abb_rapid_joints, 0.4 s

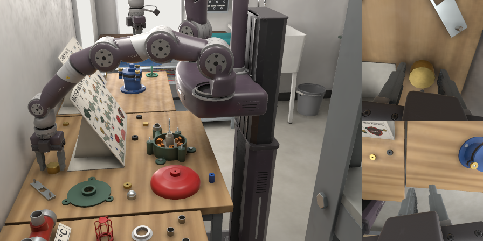R joints 44 0 20 114 0 46 -60, 283 -405 1163, 0 -1 -100, 27 -96 1, 23. L joints -7 75 13 46 0 47 91, 591 122 881, 0 0 -100, 99 -11 0, 56. Torso joints 829. Base. Camera 278 1209 1545, -10 -90 -43, -99 12 -1
T_ROB_R: MoveAbsJ [44.2,0.1,19.7,113.7,-0.2,46.0,-59.9], vmax, fine, tool0;
T_ROB_R: g_MoveTo 23.1;
T_ROB_L: MoveAbsJ [-7.1,74.8,12.8,45.8,-0.1,46.6,90.9], vmax, fine, tool0;
T_ROB_L: g_MoveTo 55.7;
Set_torso [829.1];
Set_base [0.0,0.0,0.0];

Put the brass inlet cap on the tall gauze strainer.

T_ROB_L: MoveAbsJ [-7.2,74.6,12.7,45.9,-0.2,46.9,91.0], vmax, fine, tool0;
T_ROB_L: g_MoveTo 30.8;
